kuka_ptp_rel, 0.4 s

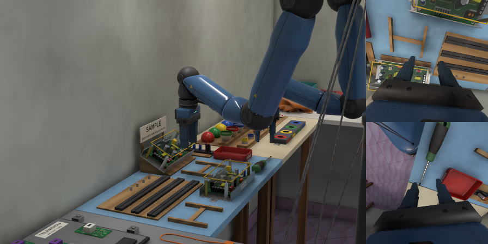R joints -1 -14 122 0 -108 54, 341 -213 94, 0 -1 -100, 80 60 -1, 45. L joints -19 17 92 0 -110 25, 508 66 126, 0 0 -100, -9 100 0, 60. Torso joints 750. Base. Camera -392 1637 650, 49 -84 -24, -86 -50 -1

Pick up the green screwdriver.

R: PTP_REL {A1 -5.34, A2 -1.25, A3 -0.32, A4 0.32, A5 1.74, A6 20.60}
L: PTP_REL {A1 -0.02, A2 0.06, A3 -0.11, A4 -0.01, A5 0.03, A6 0.02}
